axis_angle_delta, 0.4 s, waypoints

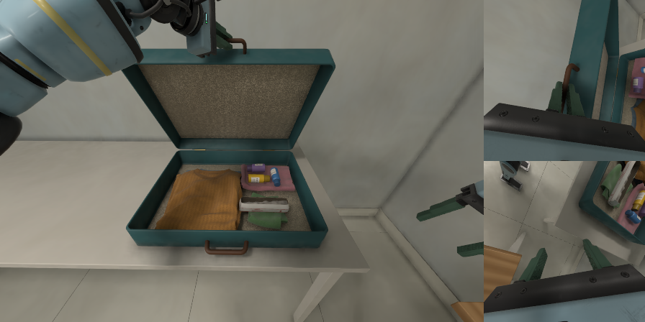R 395 -414 215, 24 30 -92, 71 59 37, 70. L 736 40 540, 81 -51 -29, -34 0 -94, 10. Base. Head 0 34. Camera 206 0 521, 82 0 -57, 0 -100 0

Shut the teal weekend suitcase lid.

right position: 0.0 0.0 0.0
left position: -3.5 -0.1 -1.7; rotation: -0.16 0.99 0.00 2.7; gripper: 0.8
base: 0.0 0.0 0.0
